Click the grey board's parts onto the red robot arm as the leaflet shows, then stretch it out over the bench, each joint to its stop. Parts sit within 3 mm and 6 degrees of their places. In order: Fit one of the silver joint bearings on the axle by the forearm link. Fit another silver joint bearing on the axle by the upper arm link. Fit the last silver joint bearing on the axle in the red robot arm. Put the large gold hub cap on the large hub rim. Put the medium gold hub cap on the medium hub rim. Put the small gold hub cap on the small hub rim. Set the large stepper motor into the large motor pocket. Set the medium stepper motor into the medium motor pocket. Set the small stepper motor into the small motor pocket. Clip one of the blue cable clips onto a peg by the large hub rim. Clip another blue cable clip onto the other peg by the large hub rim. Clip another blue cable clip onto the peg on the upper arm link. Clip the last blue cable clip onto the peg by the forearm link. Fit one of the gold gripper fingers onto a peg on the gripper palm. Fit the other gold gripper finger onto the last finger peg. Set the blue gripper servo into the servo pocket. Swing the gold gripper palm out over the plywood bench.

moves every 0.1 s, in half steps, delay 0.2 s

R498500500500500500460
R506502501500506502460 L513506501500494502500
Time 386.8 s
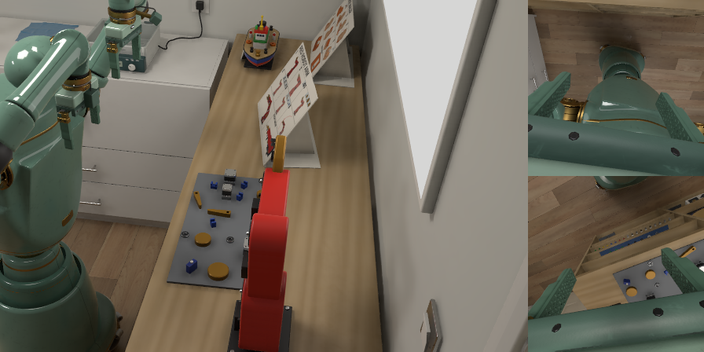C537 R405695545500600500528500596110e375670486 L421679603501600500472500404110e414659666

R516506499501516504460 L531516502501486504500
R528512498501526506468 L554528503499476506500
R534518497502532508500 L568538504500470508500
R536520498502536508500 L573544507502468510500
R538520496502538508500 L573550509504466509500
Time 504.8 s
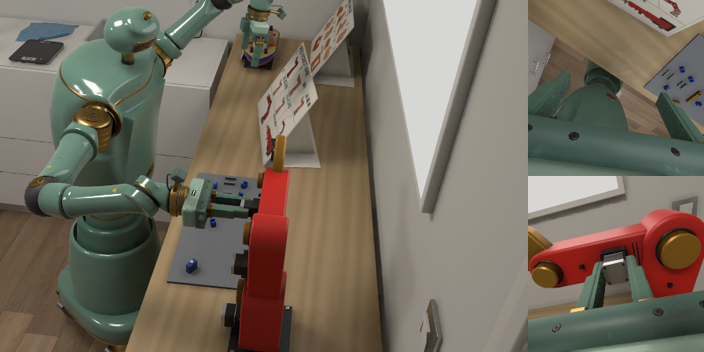C537 R504699486599501489489499401027e385721518 L502701679486599502528505404110e476673738

R493498504500500500510
R493498504500500500509
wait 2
R489500502
R466500503
R445504516502500506500
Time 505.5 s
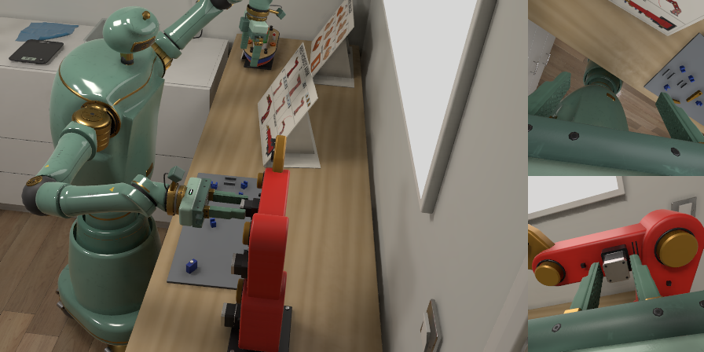C537 R503699486599501489489500401036e383721519 L501701679486599502528505404110e476673738

R438514532506500519500
R444526551508500530500e448490513
R457538569509500538500
R467548581510502539500
R478556591510502539500
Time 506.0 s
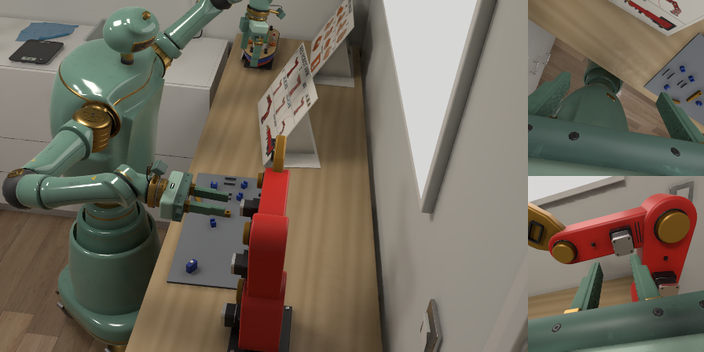C537 R490703494598516488488502401036e370718522 L501701679486599502528505404110e476673738

R486560594511502538500
R493562596511502538500
R497562598510504536500
R500562598510504533500
R504560597512504532500
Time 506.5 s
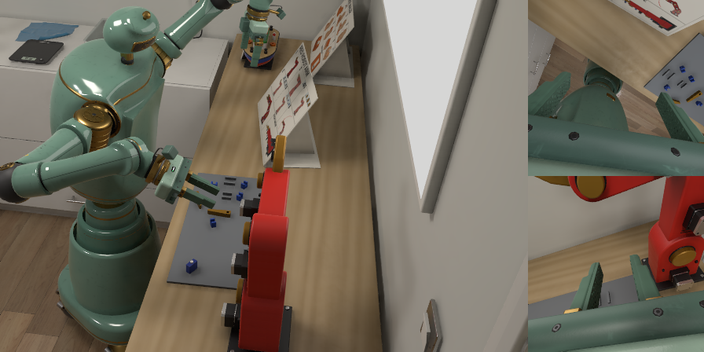C537 R485718518587548489484507402036e370716522 L501701679486599502528505404110e476673738

R507560594510504531500
R510562594509506532500
R511562596509506532500e611536488
R513560595510506531500
R514558593509506529500
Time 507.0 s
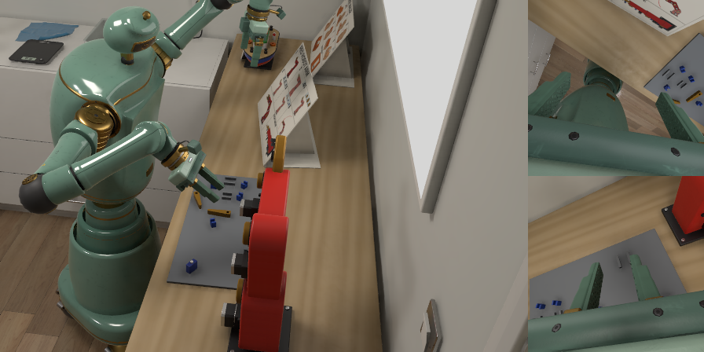C537 R487734543570571491477510403036e392723518 L501701679487599502528505404110e476673738

R514562593509506532500
R517562593509508532500
R519560592507508533500
R519560592507508533500
R519558589507508533500
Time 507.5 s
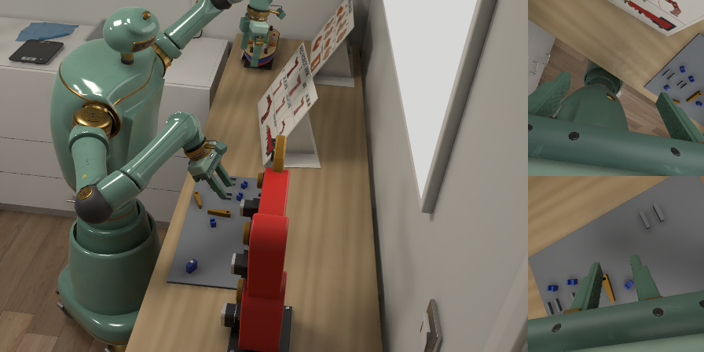C537 R491750568547588494468510406036e422728523 L501701679487599502528505404110e476673738

R519558589507508536500e594504557
R518558585507508536500e586500560
R517554578506508534500
R515548566506508532500
R512540551505506527500
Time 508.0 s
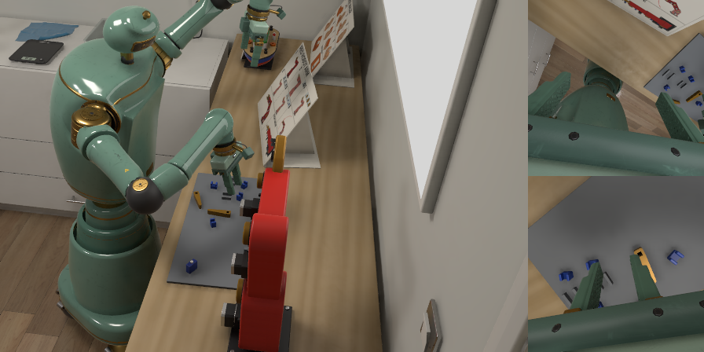C537 R496766591517599496458504409036e446730538 L501701679486599502528505404110e476673738

R506528532503504516500
R500512513502502506500
R498502501501500502500
hold
hold
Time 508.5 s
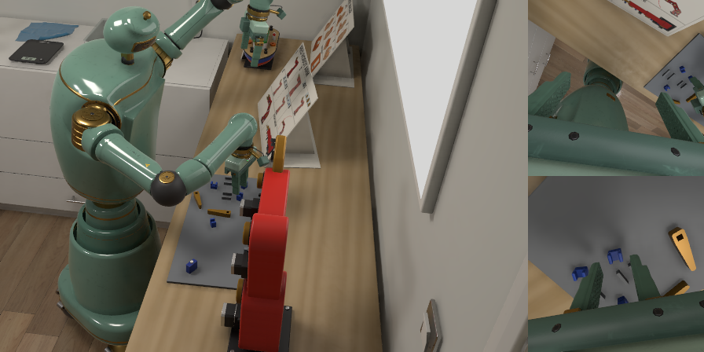C537 R499773600500600499454499411036e453732546 L501701679486599502528505404110e476673738

R501510502500500500492
R503524500502500499500
R502530499
R500528500
R498522501
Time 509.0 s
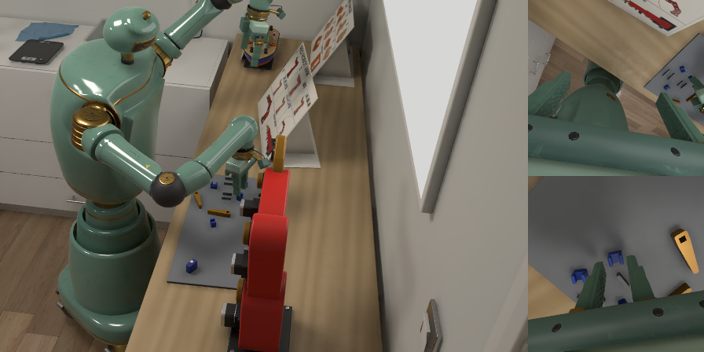C537 R499777600500600499454499411028e453735546 L501701679486599502528505404110e476673738

R498518501
hold
hold
R500500500
hold
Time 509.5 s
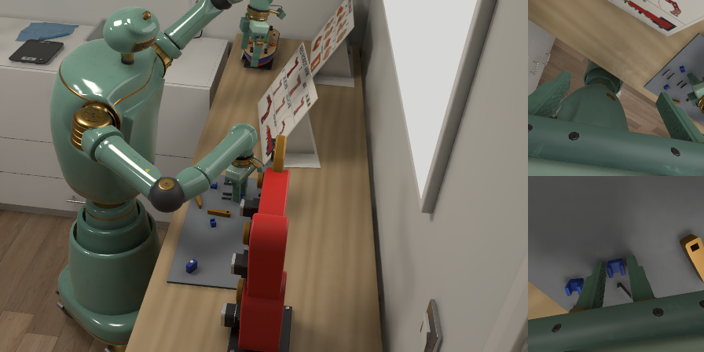C537 R499781600500600499454499411028e452737546 L501701679486599502528505404110e476673738

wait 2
R497498500500500500472
hold
R500498500
hold
R499488498500498497500
R498470494498496491500
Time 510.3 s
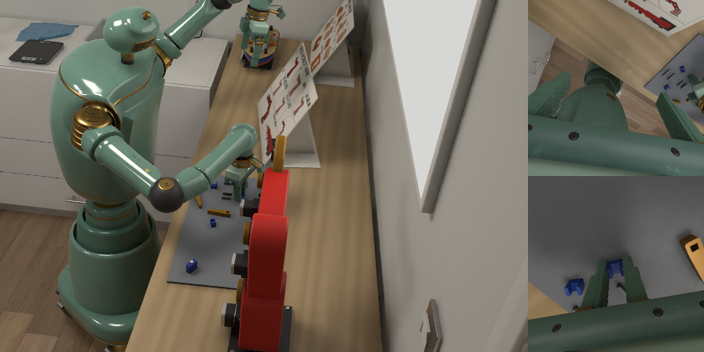C537 R499781600500600499454499411019e452737546 L501701679486599502528505404110e476673738

R494454481497494484500
R489448462496490474500
R484450442497486469500
R484454427495482467500
R485462418495480467500
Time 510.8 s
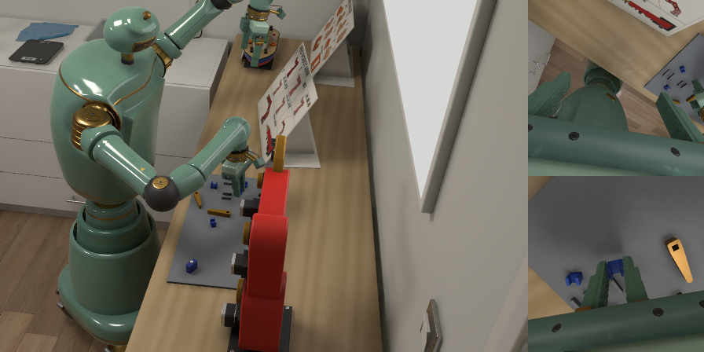C537 R498772594515599498460504408019e445732537 L501701679486599501528505404110e476673738

R484470414495480467500
R484476408495480467500
R487478403495480467500
R491482397494480466500
R491486394496482464500
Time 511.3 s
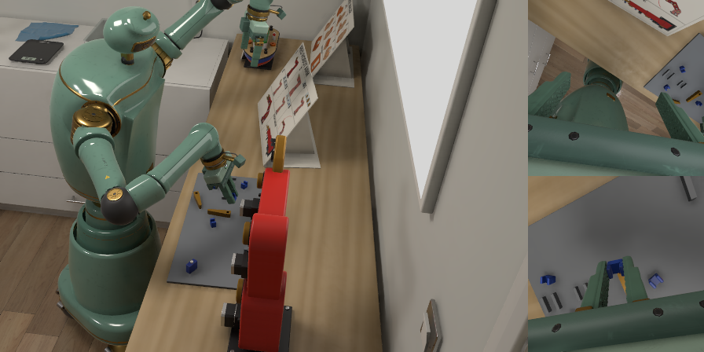C537 R494764572543590500480510403019e416732522 L501701679486599501528505404110e476673738

R492488393496486464500
R495490390497490463500
R500492389496494461500
R503494387496498461500
R503496387494502460500
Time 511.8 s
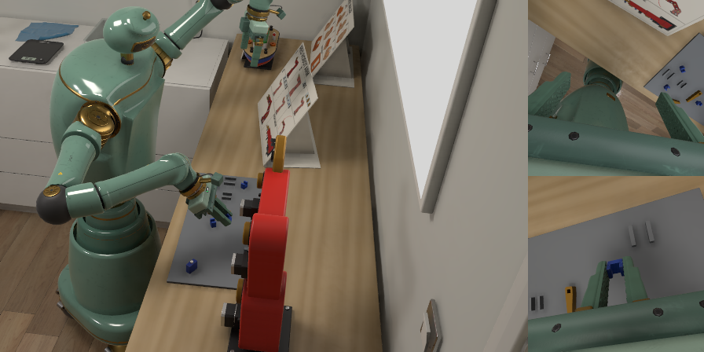C537 R492761543569572504496509401019e383723519 L501701679486599501528505404110e476673738

R504498388494506460500
R505502393494508460500
R508504396493510461500
R510504401493510461500e503526497 Le502500499
R513504407493508461500e510534494
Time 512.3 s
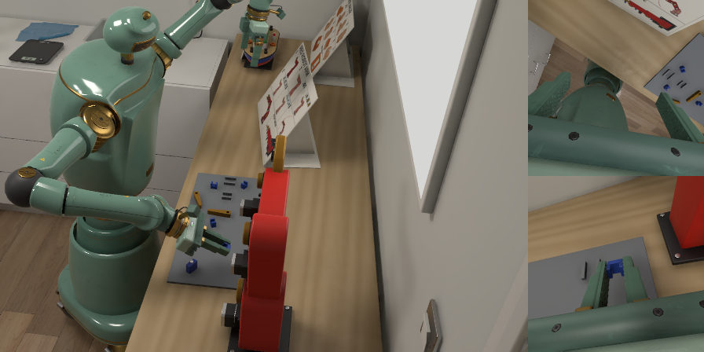C537 R493761515590544498495505400019e374717521 L501701679486599501528505404110e476673738

R515502413492508460500e528532492
R515504419491508462500e536528493
R518504432493506467500
R520502453493502474500
R518500472497502481500
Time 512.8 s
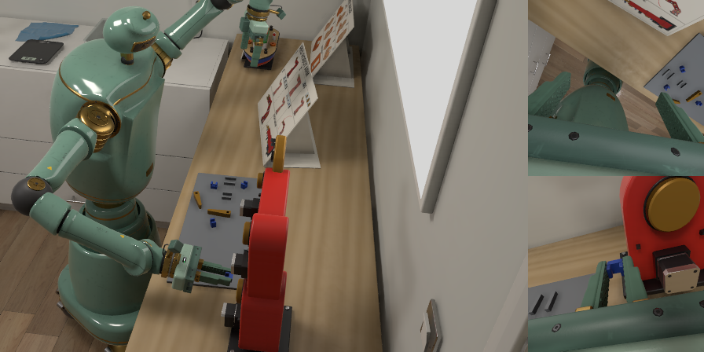C537 R496762493599512490490500401019e381725519 L501701679486599501528505404110e476673738

hold
hold
hold
hold
hold
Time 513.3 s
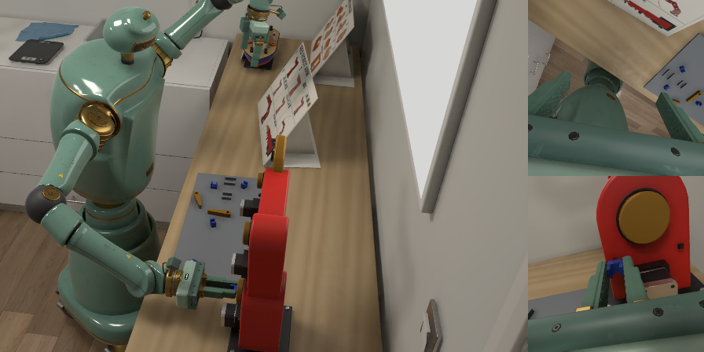C537 R499762488599501489489499401019e385728518 L501701679486599502528505404110e476673738

R501500502
R503500500
hold
hold
hold
R506498500499500498500
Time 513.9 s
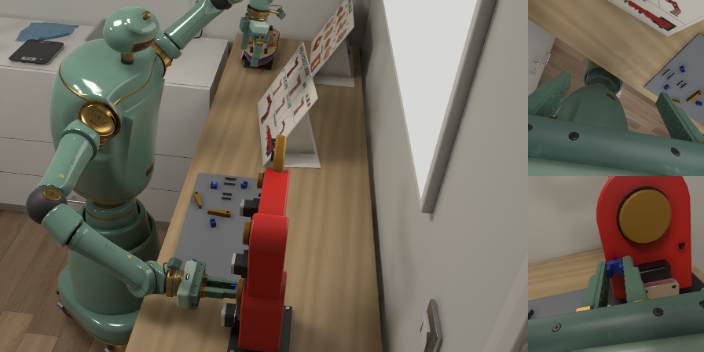C537 R500762488599501489489499401019e385728518 L501701679486599502528505404110e476673738

R511498501
R513498500
R509498498
R506498498
R506500500
R507500499
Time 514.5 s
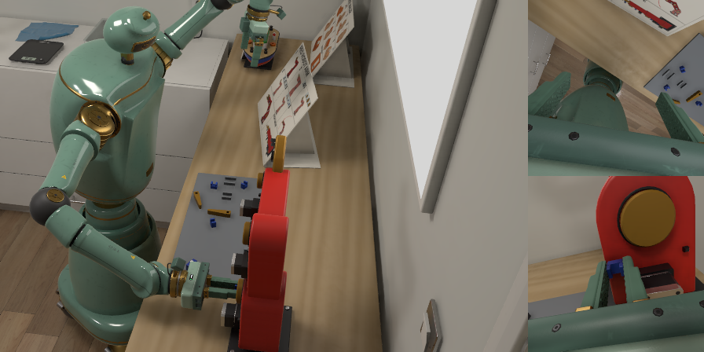C537 R502762487599500489489499401019e388729518 L501701679486599502528505404110e476673738

R510500499
R510498499
R513498500
R519498497
R524498498
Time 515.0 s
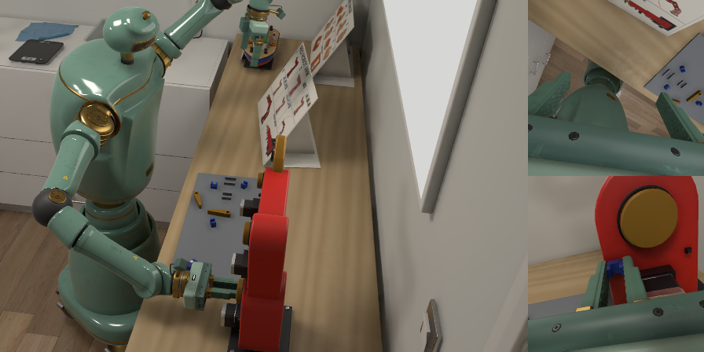C537 R503762487599501489489499401019e389730518 L501701679487599502527505404110e476673738

R524498495
R522498494
R513498497
R506498498
R497498500
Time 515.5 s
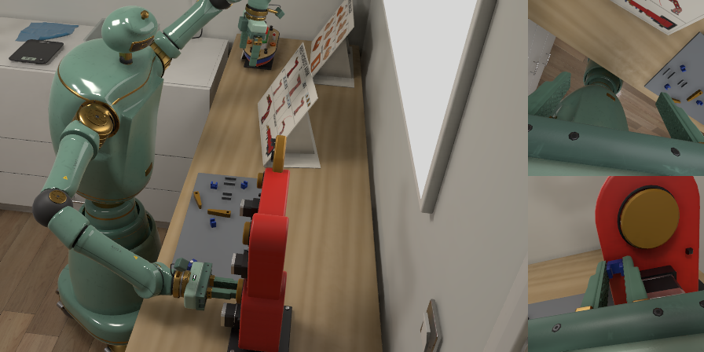C537 R504762487599501490490499401019e389730518 L500701679487599501527505404110e476673738

R493498501
hold
R494498502
hold
hold
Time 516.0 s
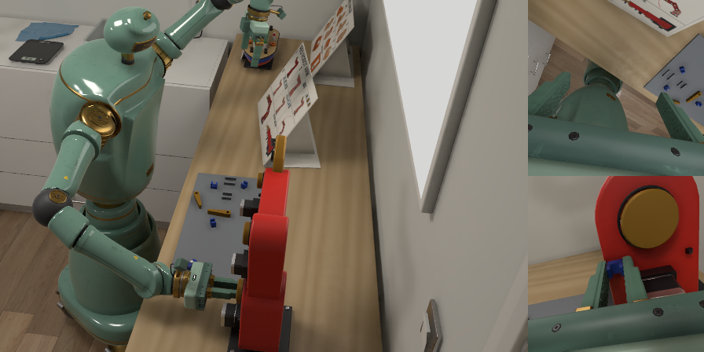C537 R504762487599500489489499401019e388729518 L501701679486599502528505404110e476673738

R494498502500500500515
hold
hold
hold
R489500502
R467500505
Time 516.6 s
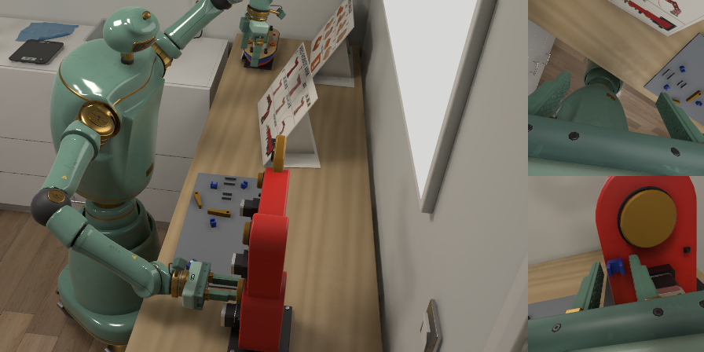C537 R502762487599500489489499401034e388729518 L501701679487599502528505404110e476673738

R456498514499500508500
R465498527497498521500
R477498541496498532500
R483498551496498538500
R487498559494496539500e465486509 Le502500499
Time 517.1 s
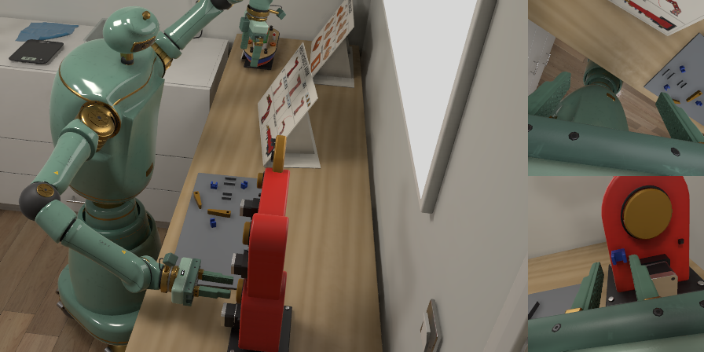C537 R495762491599510489489497401034e379723519 L501701679486599502528505404110e476673738

R487498564494496539500e471500506
R486496570494496539500e478502505
R486500578494494539500
R487498583494494539500
R485500587493494541500
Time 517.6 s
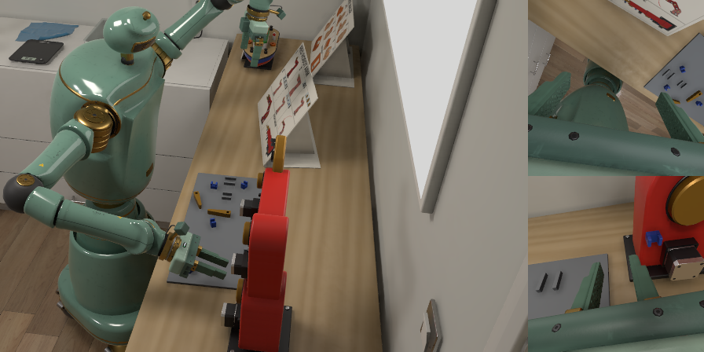C537 R492761507590543490494489401034e372721521 L501701679486599502528505404110e476673738

R485500592493492541500
R484502595494490539500
R486502597496490538500
R486506597496490538500
R487508593497490539500
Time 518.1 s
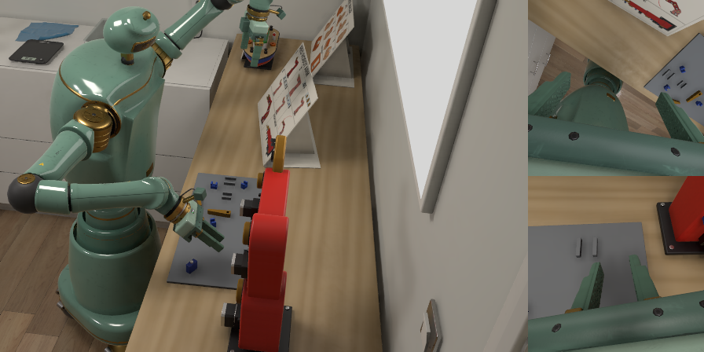C537 R488761530571570492506483402034e379722519 L501701679486599502528505404110e476673738

R488510587498490541500
R487514580500490540500e591504498
R486516576501492538500
R488518569501492538500
R488524563503492540500
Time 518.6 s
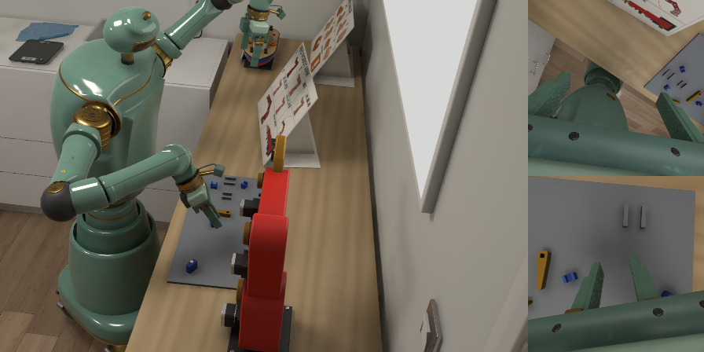C537 R485763552544590495520485403034e401724518 L501701679486599502528505404110e476673738

R488526553503494540500
R488530545503494540500
R491530532503494534500
R493528519504496529500
R492520509503498519500
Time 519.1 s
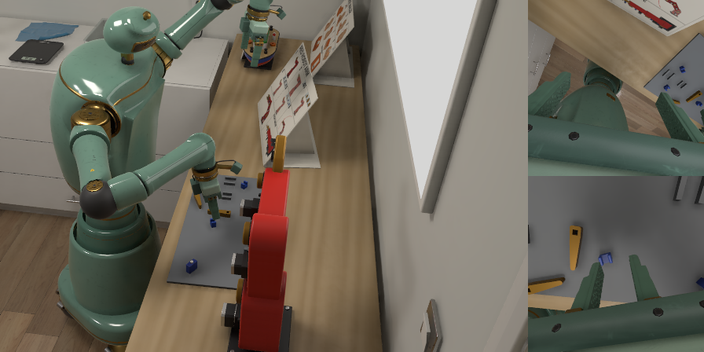C537 R482770566511599498529495404034e421724523 L501701679487599502528505404110e476673738

R495508504
hold
hold
hold
R500512500500500500494
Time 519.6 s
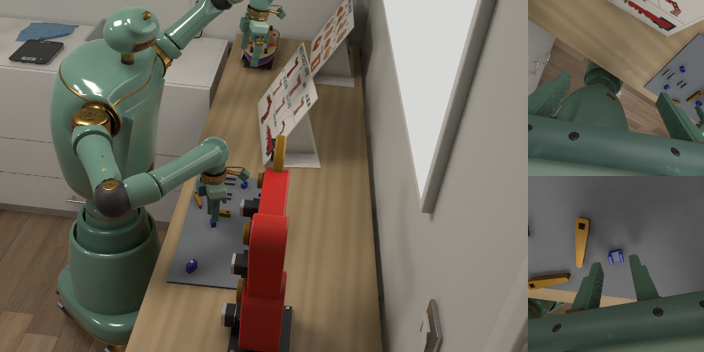C537 R481773568500600500531500405034e424725524 L501701679487599502528505404110e476673738

R500524500
R500528500498500501500
R500526500
R501522502
R500516500
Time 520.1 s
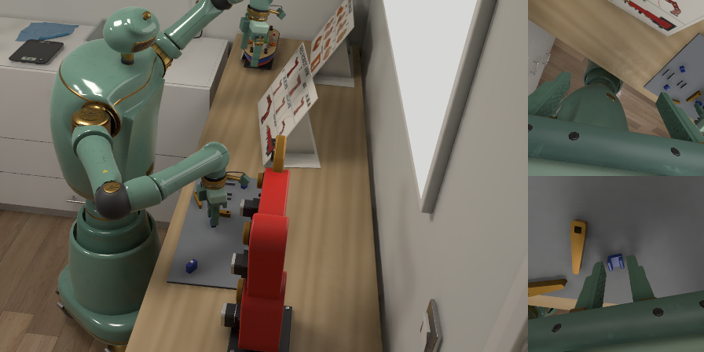C537 R481779568499600499531499405028e424727524 L501701679486599502528505404110e476673738

R500510500
hold
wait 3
R497498500
hold
hold
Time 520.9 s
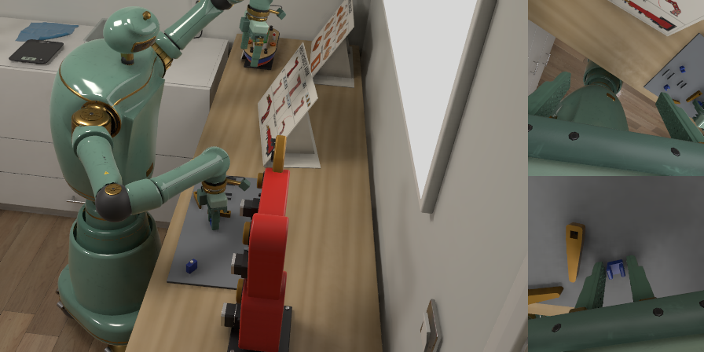C537 R481781568499600499531499405028e424728524 L501701679486599502528505404110e476673738

hold
R498498501500500500472
hold
hold
hold
R500490494500500497500
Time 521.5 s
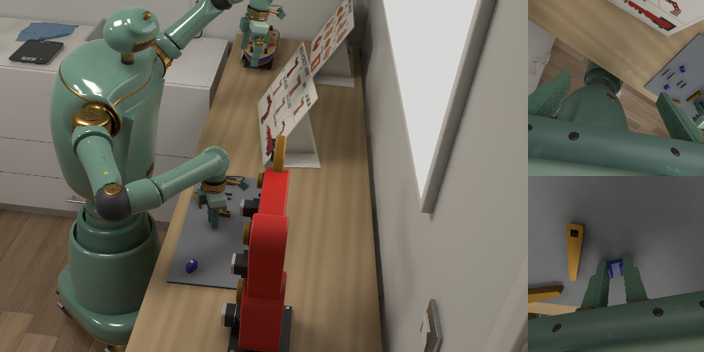C537 R481781568499600499531499405019e424728524 L501701679486599502528505404110e476673738

R502474487501500492500
R506462471498502483500
R511460451498502473500
R515460432497500466500
R516458420497498463500
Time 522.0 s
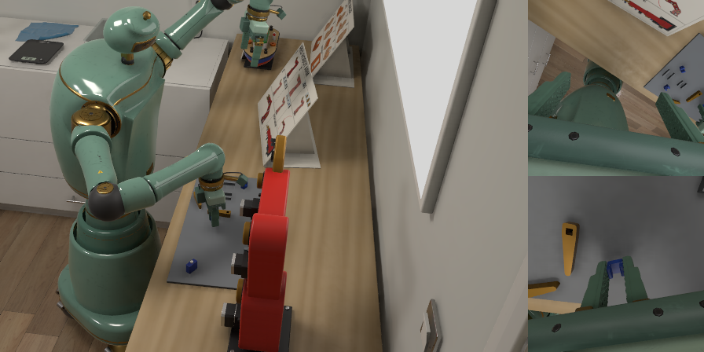C537 R482775562511599498530495405019e417726521 L501701679486599501528505404110e476673738

R514458412499498462500
R510460407500498460500
R506460403502498459500
R503462400503498461500
R501464397506500461500
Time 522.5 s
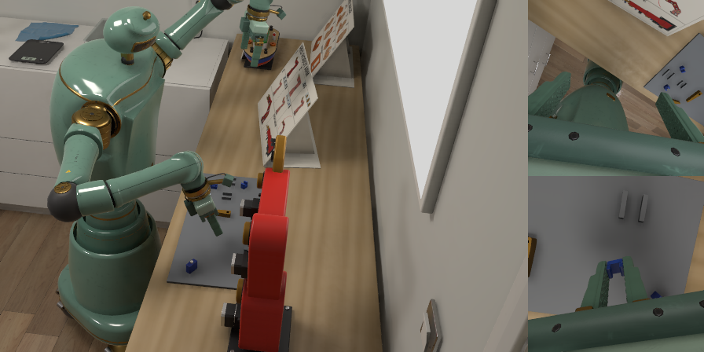C537 R486765539544590499528485405019e393724518 L501701679486599501528505404110e476673738

R496466395507500462500
R492472393507502462500
R487476393508504464500
R483480391508508464500
R478484392511512464500e464504510
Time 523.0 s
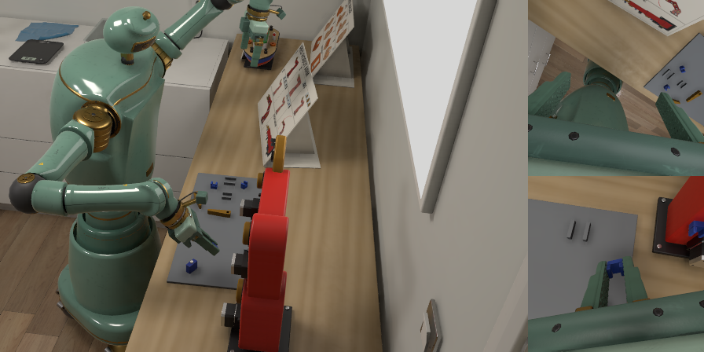C537 R484757511571571503522482404019e374720521 L501701679486599501528505404110e476673738

R475492392511514464500e472514508
R472500394510514462500
R476510399508514464500
R483520404510516465500
R503524418510514465500
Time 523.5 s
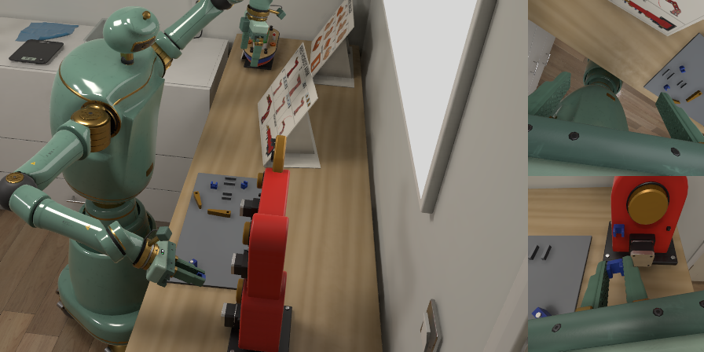C537 R478756483590545499506487401019e368723522 L501701679486599501528505404110e476673738

R527524440508512467500
R548522458508510469500
R562514471506510471500
R570504480505508469500
R566498488505506472500
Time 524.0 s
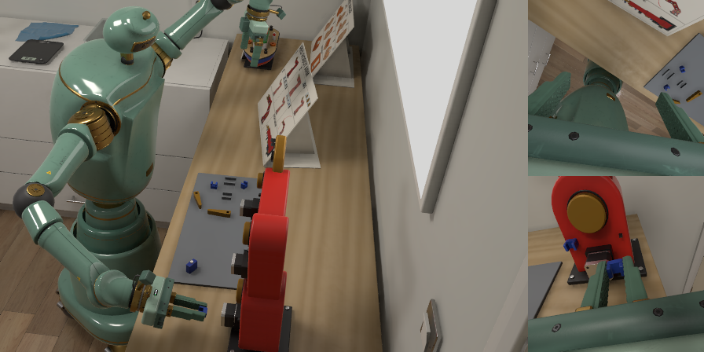C537 R485762467598518492493494400019e382726519 L501701679487599502528505404110e476673738

R557496493505504475500e572514501
R537496500504502483500
hold
R504498505
hold
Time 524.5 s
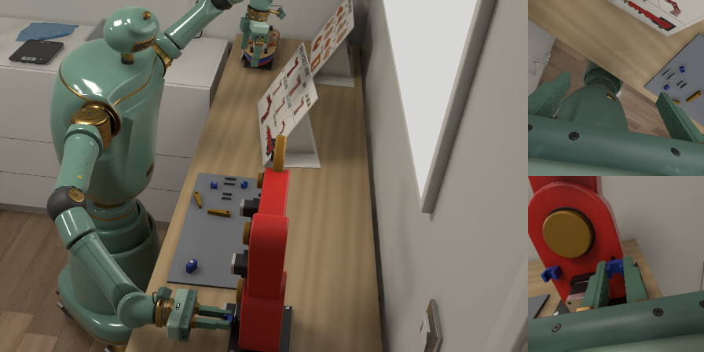C537 R497762465599502489489498401019e398728518 L501701679486599502528505404110e476673738

hold
hold
R500498503
R503498503
R510496502
R517496504
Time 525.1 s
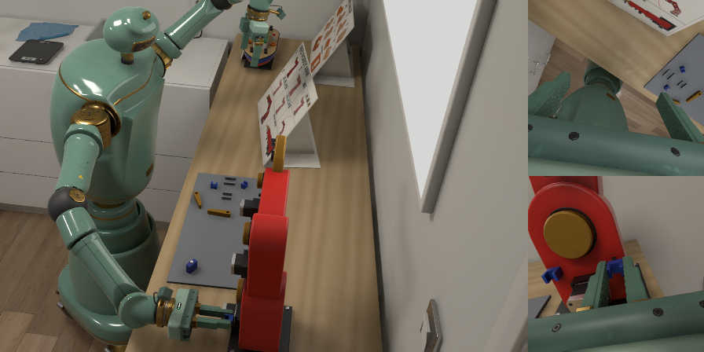C537 R497762466599502489489499401019e398728518 L501701679486599502528505404110e476673738

R514498504
R508498501
R506498500
R508500501
R508500501
